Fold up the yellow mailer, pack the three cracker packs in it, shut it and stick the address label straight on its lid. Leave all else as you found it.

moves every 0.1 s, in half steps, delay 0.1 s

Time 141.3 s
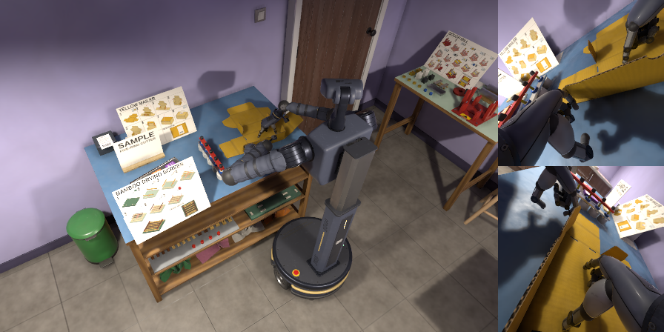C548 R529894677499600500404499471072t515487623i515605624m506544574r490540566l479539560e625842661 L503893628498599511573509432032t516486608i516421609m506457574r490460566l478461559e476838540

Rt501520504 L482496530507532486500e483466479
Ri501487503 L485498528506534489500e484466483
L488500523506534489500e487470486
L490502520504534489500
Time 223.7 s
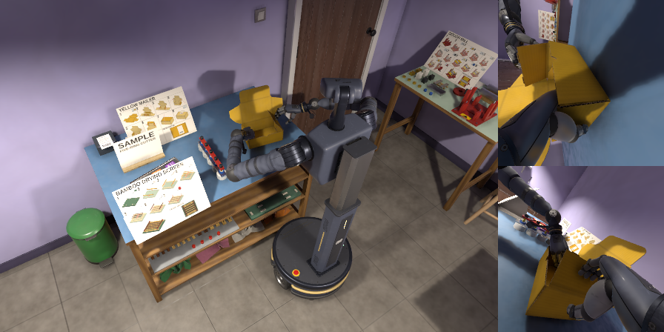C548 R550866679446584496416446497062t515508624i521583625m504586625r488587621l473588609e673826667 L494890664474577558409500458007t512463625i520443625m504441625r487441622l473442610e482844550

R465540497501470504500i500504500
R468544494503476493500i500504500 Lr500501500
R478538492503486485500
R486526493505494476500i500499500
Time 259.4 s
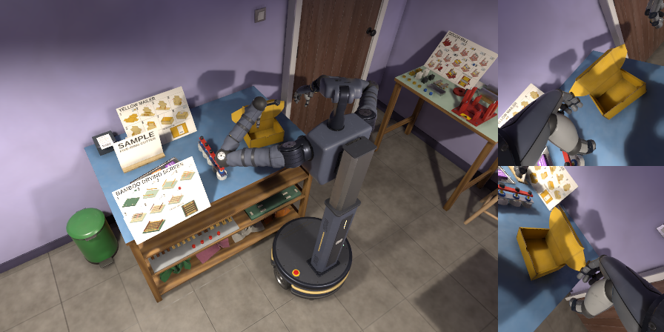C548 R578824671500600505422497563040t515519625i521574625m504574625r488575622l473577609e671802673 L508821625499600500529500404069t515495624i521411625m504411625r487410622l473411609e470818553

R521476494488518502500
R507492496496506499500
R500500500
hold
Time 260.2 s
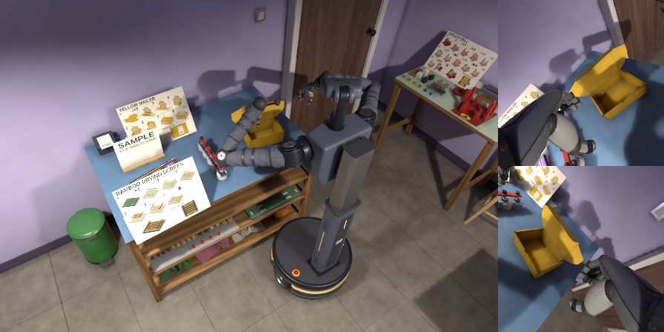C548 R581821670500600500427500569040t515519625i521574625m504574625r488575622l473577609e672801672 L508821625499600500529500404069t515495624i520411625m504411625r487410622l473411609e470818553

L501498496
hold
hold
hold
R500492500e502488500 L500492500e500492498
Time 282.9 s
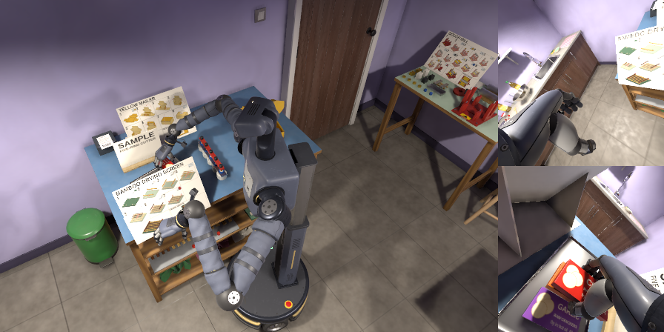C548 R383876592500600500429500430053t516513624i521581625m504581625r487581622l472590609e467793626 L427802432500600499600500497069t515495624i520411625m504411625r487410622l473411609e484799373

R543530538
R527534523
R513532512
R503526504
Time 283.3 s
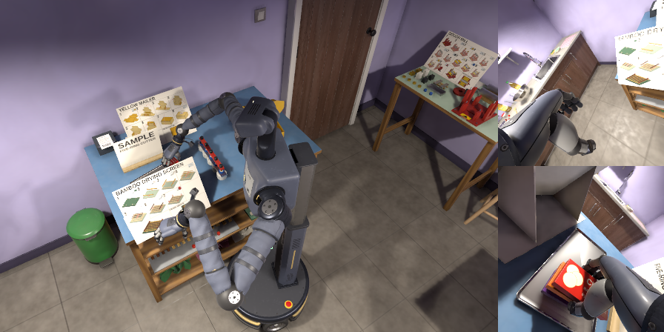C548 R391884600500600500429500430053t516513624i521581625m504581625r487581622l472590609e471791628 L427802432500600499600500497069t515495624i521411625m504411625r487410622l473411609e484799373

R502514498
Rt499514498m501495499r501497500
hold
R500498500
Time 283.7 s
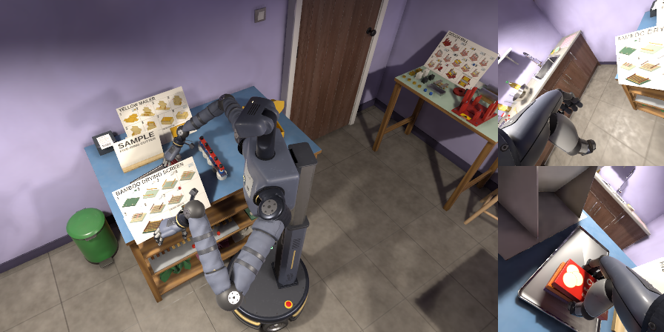C548 R391886600500600500429500430053t515513624i521580625m504581625r487581622l472590609e471793628 L427802432500600499600500497069t515495624i521411625m504411625r487410622l473411609e484799373

Rt499511499i500494500m500496500r500498500
Rt500504500i500498500m500499500r500499500
Rt500499500i500501500m500501500r500501500l500501500
Rt500498500i500502500m500502500r500502500l500502499
Rt500497500i500504500m500504500r500504500l500504499
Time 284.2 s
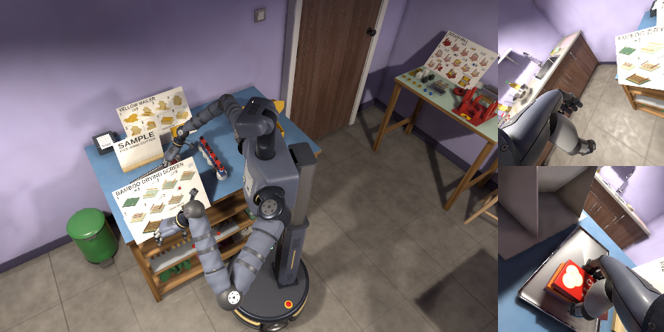C548 R391886600500600500429500430056t515511624i521581625m504582625r488582622l472590609e471793628 L427802432500600499600500497069t515495624i520411625m504411625r487410622l473411609e484799373

Rt500496500i500504500m500505500r500505500l500505498
R500500500t500494500i500506500m500506500r500507500l499506498
Rt500496500i500505500l500502499
Rl500498501
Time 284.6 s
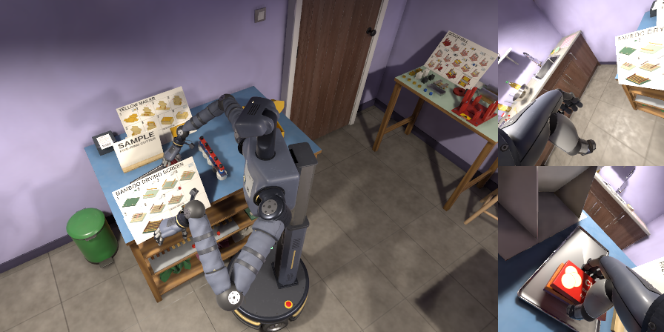C548 R391886600500600500429500430066t515506624i521587625m504588626r488588622l472596607e471793628 L427802432500600499600500497069t515495624i520411625m504411625r487410622l473411609e484799373

Rl500496502
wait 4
R500502500
R500510500
R500518500
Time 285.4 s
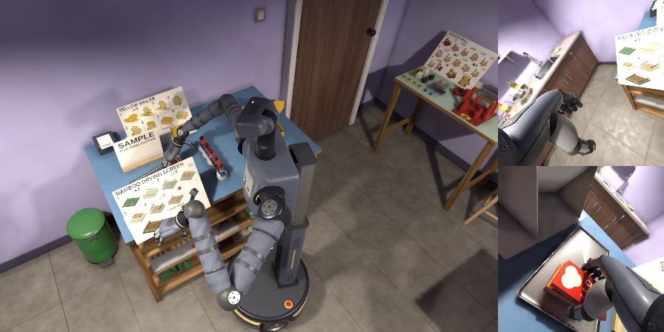C548 R391887600500600500429500430069t515505624i521589625m504589625r488590622l472591608e470794628 L427802432500600499600500497069t515495624i520411625m504411625r487410622l473411609e484799373

R500524500e495508495
R500524500
hold
R502504500
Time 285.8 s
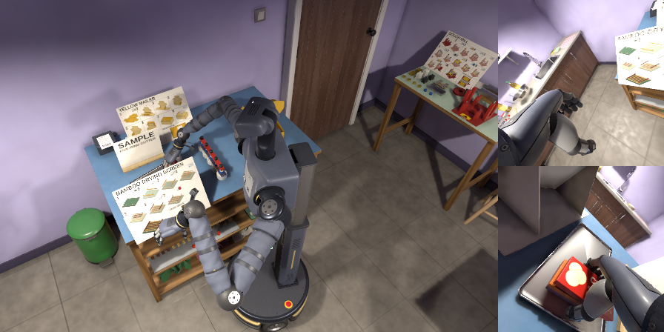C548 R391891600500600500429500430069t515505624i521589625m504589625r488590622l472591608e469796627 L427802432500600499600500497069t515495624i520411625m504411625r487410622l473411609e484799373

hold
hold
Rt500504500i500496500m500496500r500497500l500494501
Rt500505500i500495500m500495500r500496500
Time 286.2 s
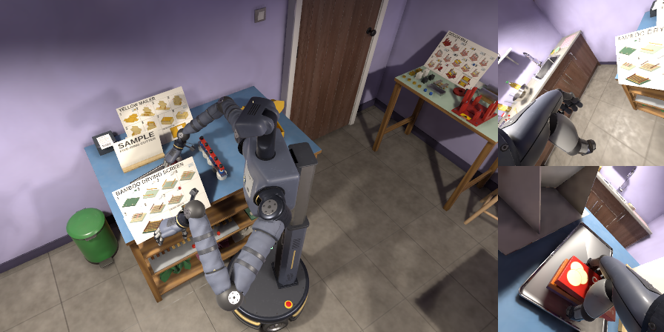C548 R391892600500600500429500430069t515505624i521589625m504589625r488590622l472591609e469796627 L427802432500600499600500497069t515495624i520411625m504411625r487410622l473411609e484799373

Rm500495500r500496500l500494500
Rt500504500i500495500m500495500r500496500l500496500
Rt500504500i500495500m500495500r500495500l500496500
Rt500504500i500495500m500495500r500495500l500495500
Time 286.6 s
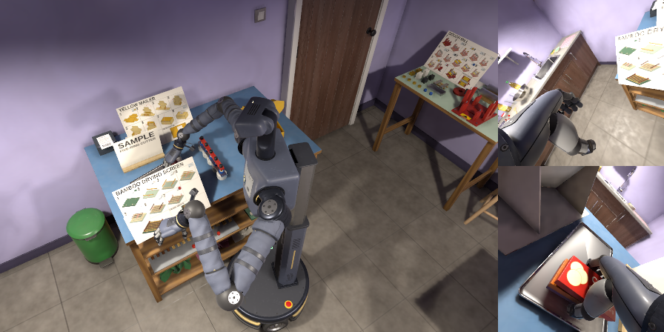C548 R391892600500600500429500430058t515510624i521583625m504583626r488585622l472583609e469796627 L427802432500600499600500497069t515495624i521411625m504411625r487410622l473411609e484799373

Rt500499500i500500499m500499500r500494500
Rt500506500i500498500m500499500r500495500
Rt500514499i500495500m500497499
Rt501519498i500491500m500496499r500498499
hold
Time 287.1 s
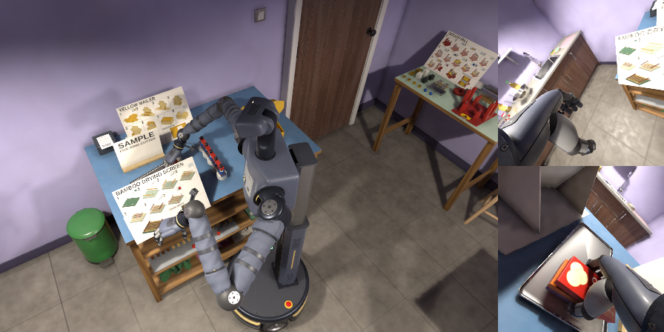C548 R391892600500600500429500430053t515512625i521580625m504581625r487580622l472579609e469796627 L427802432500600499600500497069t515495624i521411625m504411625r487410622l473411609e484799373

Rt501519498i500490499m500494499l500499500
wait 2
Rt500518497l501498500
hold
R500496500
R500480500
R500458500
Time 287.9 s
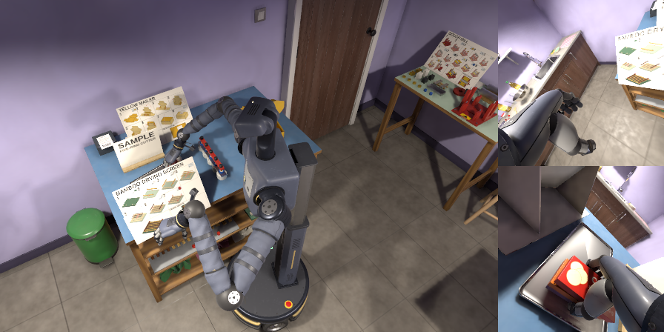C548 R391891600500600500429500430053t516513624i521580625m504580625r487580621l473578609e469796627 L427802432500600499600500497069t515495624i521411625m504411625r487410622l473411609e484799373

R500434500
R502418498
R501406496
R501400494500502500500
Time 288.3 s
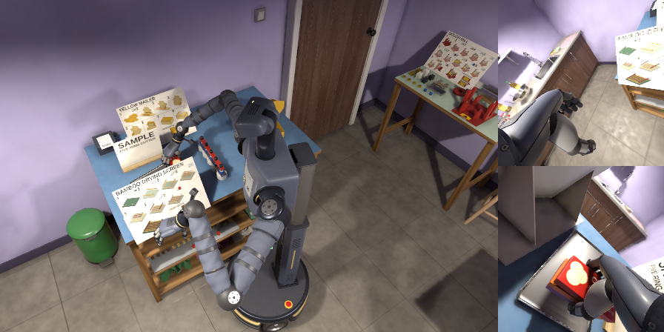C548 R391874599500600500429500430053t516513624i521580625m504580625r487580621l473578609e473785630 L427802432500600499600500497069t515495624i520411625m504411625r487410622l473411609e484799373

R500396492
R502396491
R502396491
R502398491
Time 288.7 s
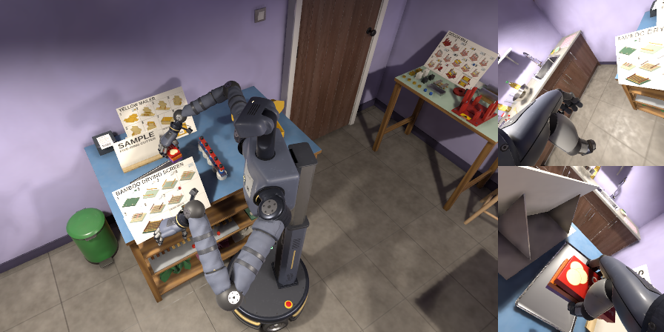C548 R392854598500600500428500430052t516513624i521580625m504580625r487580621l473578609e477776631 L427802432500600499600500497069t515495624i521411625m504411625r487410622l473411609e484799373

R502396491
R501396494
R501396494
R502398491500502500500
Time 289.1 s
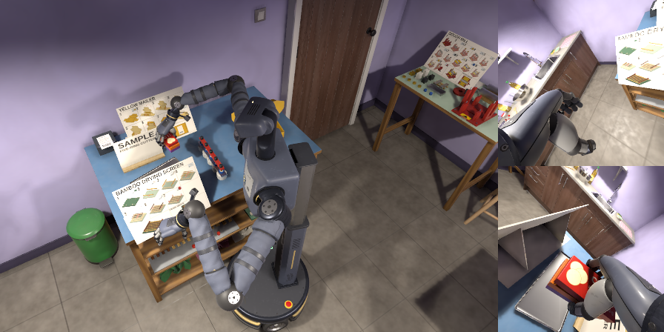C548 R392829596500600500428500430052t516513624i521580625m504580625r487580621l473578609e483767632 L427802432500600499600500497069t515495624i520411625m504411625r487410622l473411609e484799373

R503402487
R503412477498502500500t498518498l499499500
R509448445500506498500
R515482413500508498500
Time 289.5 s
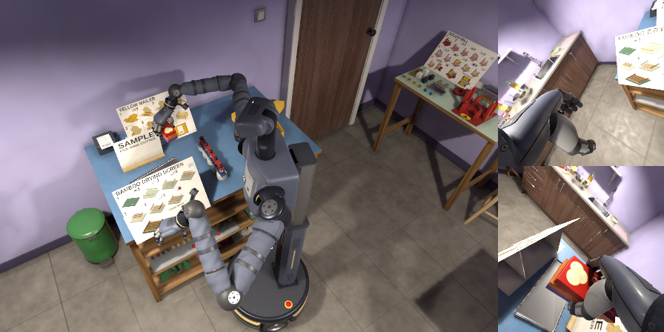C548 R393812592499600500427500432053t515512624i521580625m504580625r487580621l472578609e485765632 L427802432500600499600500497069t515495624i521411625m504411625r487410622l473411609e484799373

R518500398500510500500
R518500398500510500500t500518497l501498500
R518498398498510500500
R518500398498510500500
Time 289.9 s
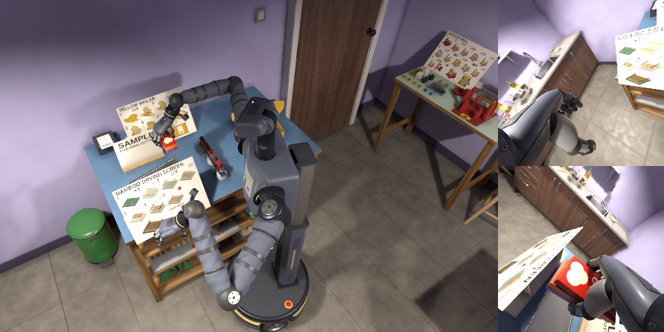C548 R397811567500600500421500438053t515512624i521580625m504580625r487580621l472578609e478772631 L427802432500600499600500497069t515495624i521411625m504411625r487410622l473411609e483799373

R518500398500510500500e426590478
R516498399500510500500e415592462
R516496397500510500500
R518498398500510500500
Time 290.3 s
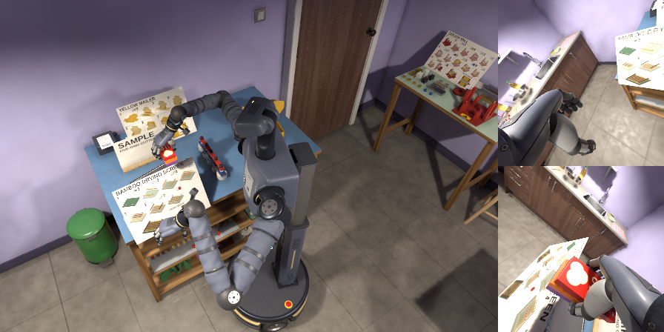C548 R401812546500600500417500445053t515512624i521580625m504580625r487580621l472578609e460792623 L427802432500600499600500497069t515495624i520411625m504411625r487410622l473411609e483799373

R520498398500510500500
R520498398500508500500
R518496398500508500500
R517496405500510500500
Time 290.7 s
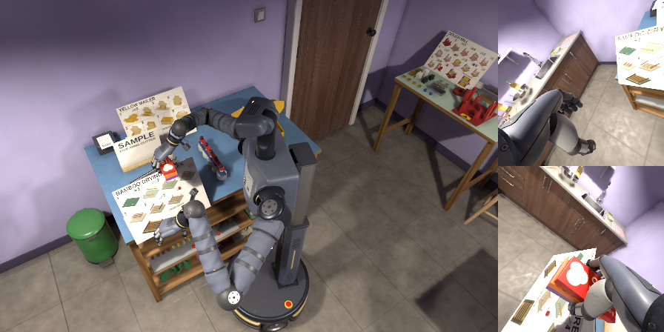C548 R405811523500600500413500451053t515512624i521580625m504580625r487580621l472578609e440802605 L427802432500600499600500497069t515495624i521411625m504411625r487410622l473411609e484799373

R512496440
hold
hold
hold
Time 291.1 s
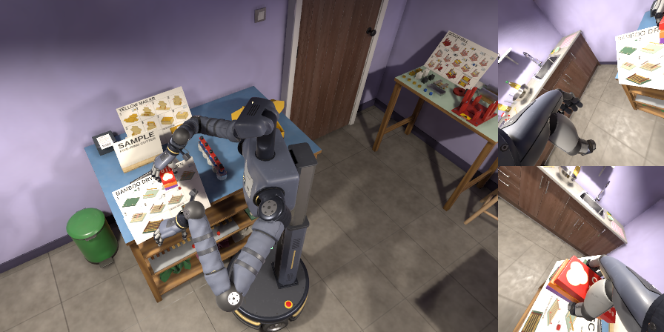C548 R406811515500600500412500453053t515512624i521580625m504580625r487580621l472578609e434803597 L427802432500600500600500497069t515495624i521411625m504411625r487410622l473411609e484799373

hold
hold
R499500496
hold
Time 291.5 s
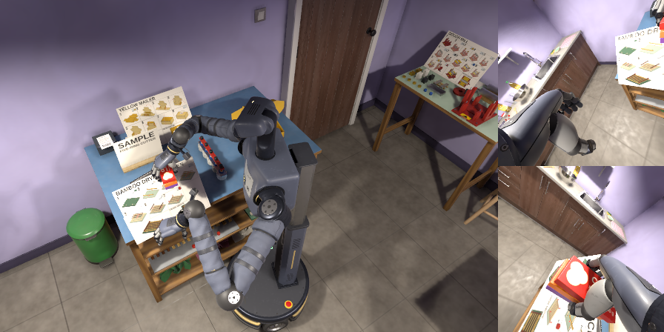C548 R406811516500600500412500453053t515512624i521580625m504580625r487580621l472578609e434803597 L427802432500600500600500497069t515495624i520411625m504411625r487410622l473411609e484799373

R502498500
hold
hold
hold
B498500498
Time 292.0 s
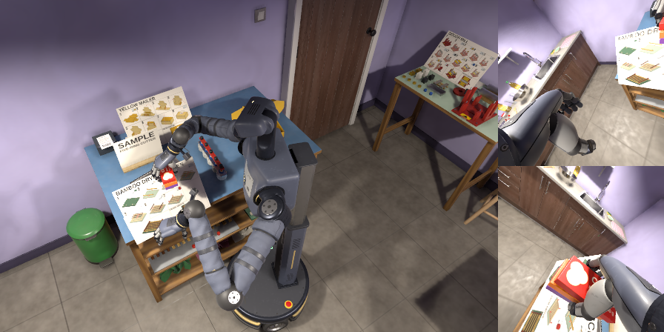C548 R406811516500600500412500453053t515512624i521580625m504580625r487580621l472578609e434803597 L427802432500600499600500497069t515495624i521411625m504411625r487410622l473411609e484799373

B491500493
B482500486
B472501478
B463501471
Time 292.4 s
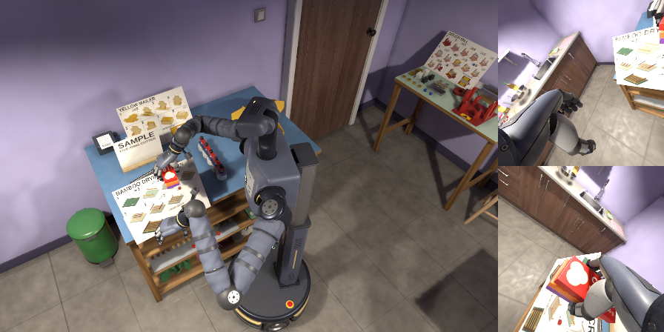C548 R411811520500600500411501455053t515512624i521580625m504580625r487580621l472578609e445803602 L429802436500600500600500494069t515495624i520411625m504411625r487410622l473411609e486799376

R509496504 L507496505 B454501466
B447502461
B442502455
L504498501 B438503453
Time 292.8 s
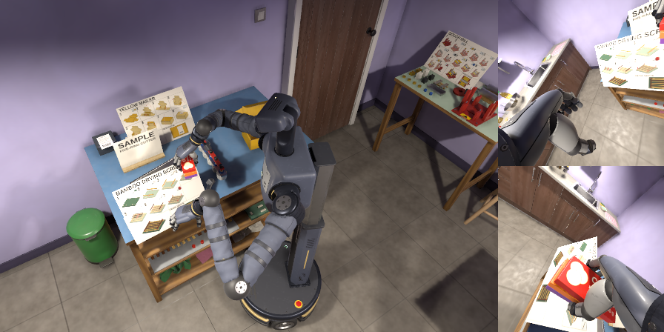C548 R435811537500600500406500466053t515512624i521580625m504580625r487580621l472578609e480803615 L444802451500600500598500483069t515495624i521411625m504411625r487410622l473411609e493799386

R502496502 B434503451
B432503450
B432503450
B433503450
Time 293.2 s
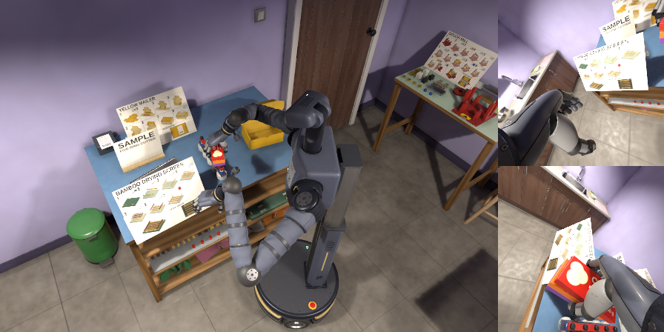C548 R470811555500600500402500480053t515512624i521580625m504580625r487580621l472578609e527803626 L466802469500600499595500468069t515495624i521411625m504411625r487410622l473411609e505799397

B436503452
B440503455
B446502459
R498500498 B452502465
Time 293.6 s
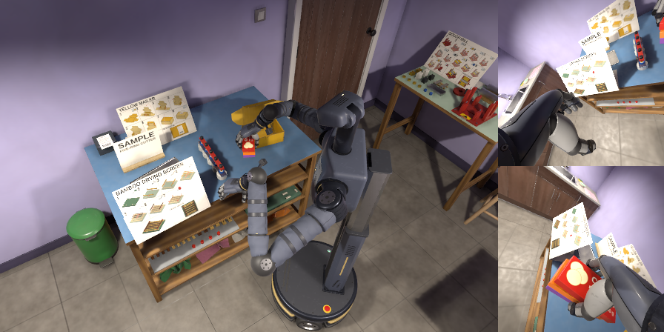C548 R507811567500600500400500495053t515512624i521580625m504580625r487580621l472578609e571803629 L490802483499600500589501455069t515495624i521411625m504411625r487410622l473411609e517799405

B459502470
R495500497 B468501476
L496502499 B478501485
L493502497 B487501492
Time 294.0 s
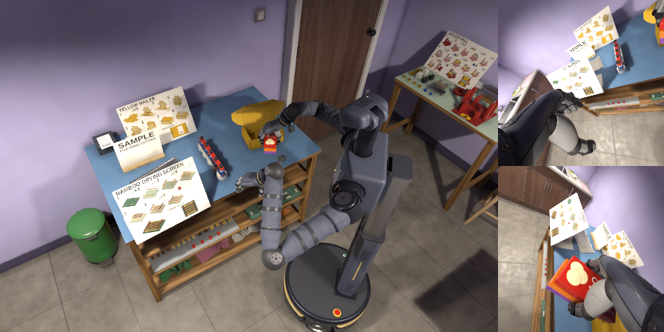C548 R529811571500600500400500503053t515512624i521580625m504580625r487580621l472578609e594803628 L505801489499600500585501447069t515495624i521411625m504411625r487410622l473411609e524799409

R492502500 B496501495
B504500491
B510500480
Ri499490498r501498500l502498500 B516500468
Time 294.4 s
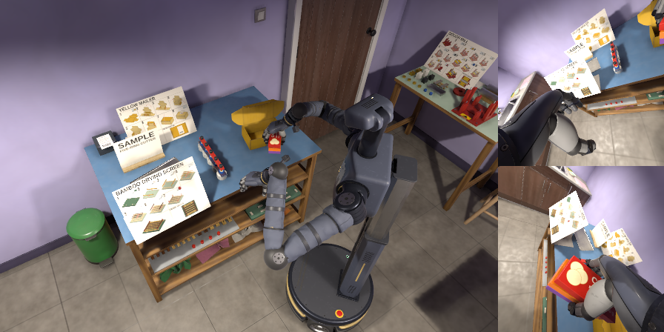C548 R531811572500600500400500505053t515512624i521580625m504580625r487580621l472578609e596803628 L506802490499600500584501446069t515495624i520411625m504411625r487410622l473411609e524799410

R501500506 L499500506 B521500457
B525499447
B529499438
Rl500499500 B533498432
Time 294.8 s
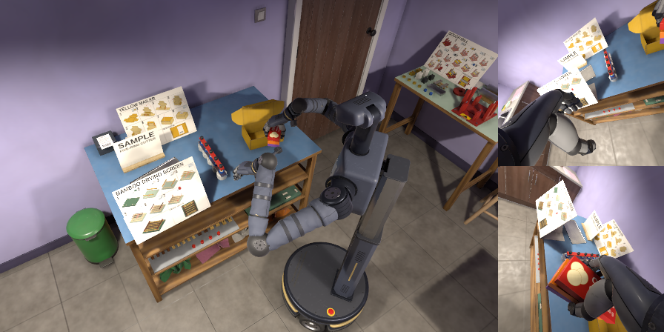C548 R533811589500600500402500519052t515512624i521580625m504580625r488580622l473577609e607803636 L496802511499600500576501435069t515495624i521411625m504411625r487410622l473411609e500799432

L500500502 B536498426
B538497422
B539497420
R503498504500502500500 L503500504 B540497419
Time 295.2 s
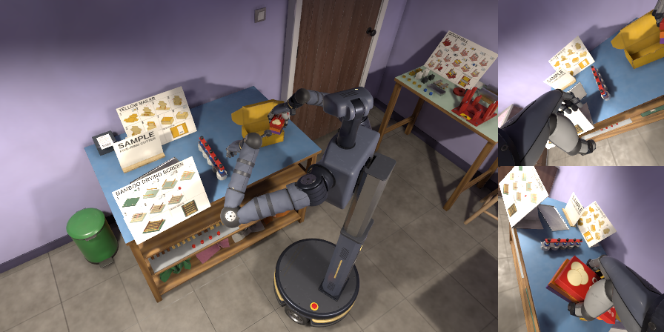C548 R540811613500600500408500540052t515512624i521580625m504580625r488580622l473578609e624803643 L488802545499600500560500420069t515495624i521411625m504411625r487410622l473411609e474799470

R504498501 B540497420
B538497422
B536497426
B534497432
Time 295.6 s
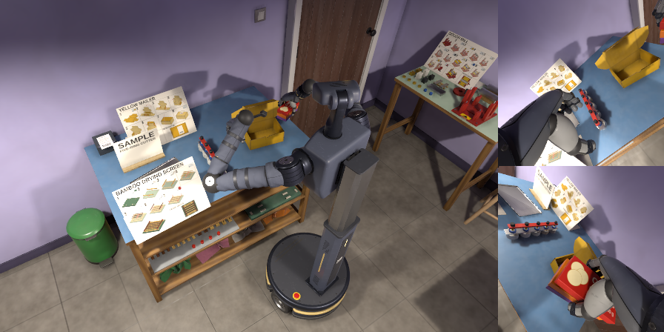C548 R553811635500600500419500558052t515512624i521580625m504580625r488580622l473578609e638803646 L487802580499600500542500409069t515495624i521411625m504411625r487410622l473411609e459799502

Rt500519498r500499500l499499500 B531498439
L501498496 B527498449
R499498496 B522498457
B517499467
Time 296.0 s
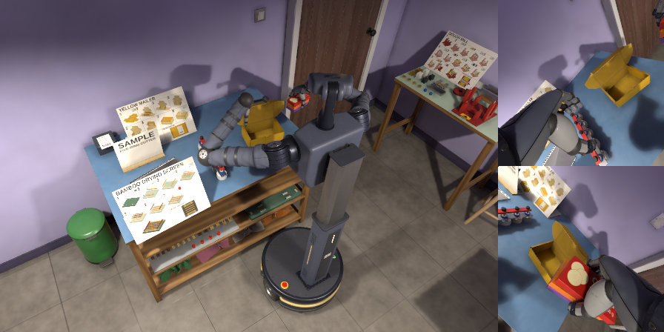C548 R568811652500600500431500573052t515512624i521580625m504580625r488580622l472577609e654803647 L493802610499600500524500403069t515495624i521411625m504411625r487410622l473411609e451799539

R499496496 B511499479
L499498494 B506499490
R497496495500498500500
hold
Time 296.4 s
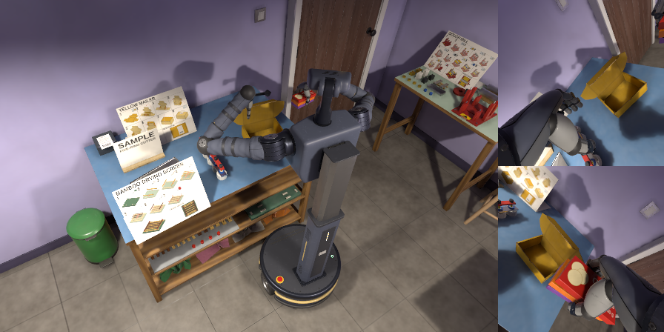C548 R574811658500600500437500577052t515512624i521580625m504580625r488580622l472577609e659803647 L497802621499600500517500401069t515495624i521411625m504411625r487410622l473411609e449799554

L499500496
hold
hold
hold
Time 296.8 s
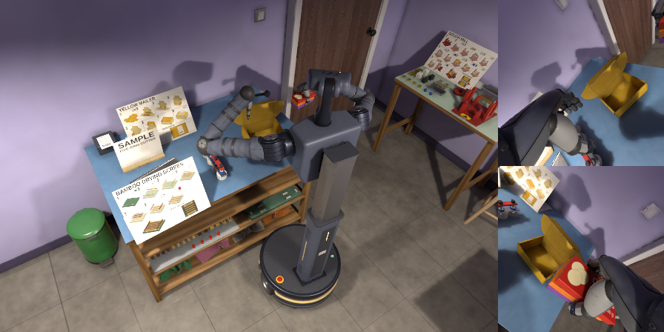C548 R574811658500600500436500577052t515512624i521580625m504580625r488580622l472577609e659803647 L496802621499600500517500401069t515495624i521411625m504411625r487410622l473411609e449799553

hold
R493502497 B500500500
R468526494500506500500m501495499r499498500l501498500
R439554492500512500500
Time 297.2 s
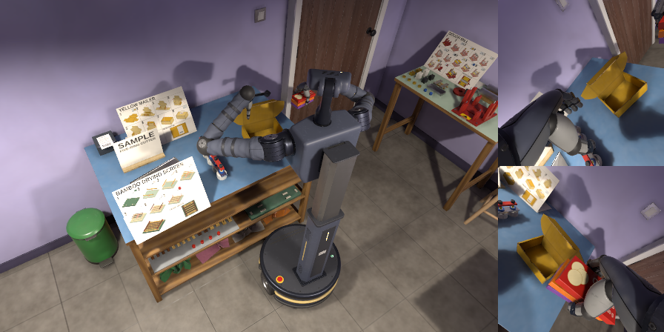C548 R573811658500600500436500577052t515512624i521580625m504580625r488580622l472577609e658803647 L496802621499600500517500401069t515495624i521411625m504411625r487410622l473411609e449799553

R423566491500516500500
R421566492500516500500
R423566491502516500500
R424566489502514500500
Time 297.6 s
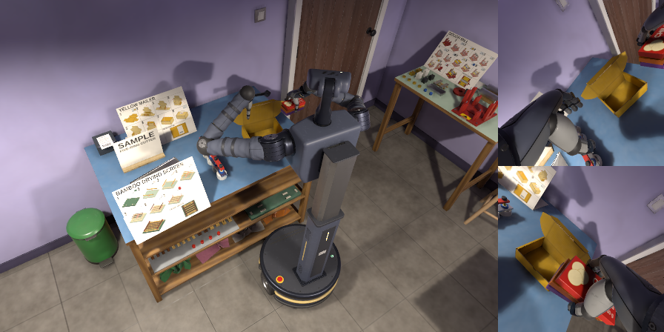C548 R556826656500600499446501584052t515512625i521580625m504580625r487580622l472577609e640813648 L496802621499600500517500401069t515495624i520411625m504411625r487410622l473411609e449799553

R426566489500514502500
R425564491500516502500
R425566491502516500500
R425566491502514500500
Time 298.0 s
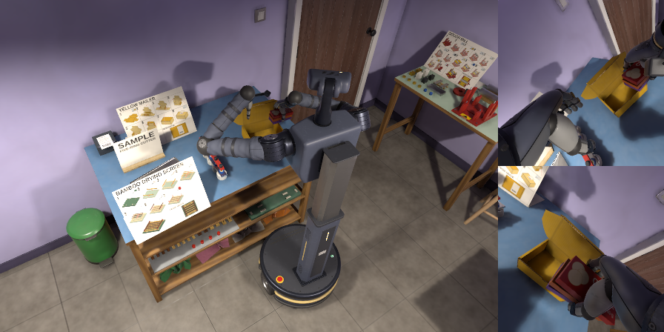C548 R542839654500600499455501589052t515512625i521580625m505580625r487580622l472577609e628819646 L496802621499600500517500401069t515495624i520411625m504411625r487410622l473411609e449799553

R428566498500514502500e439520480
R437566511500512502500
R454568536
R472564553
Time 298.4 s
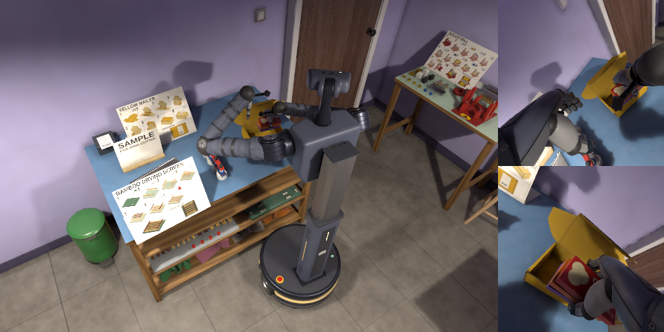C548 R525856655500600500464500593052t515512625i521580625m505580625r487580622l472577609e612825641 L496802620499600500517500401069t515495624i521411625m504411625r487410622l473411609e449799553

R488540539
hold
hold
R502496500
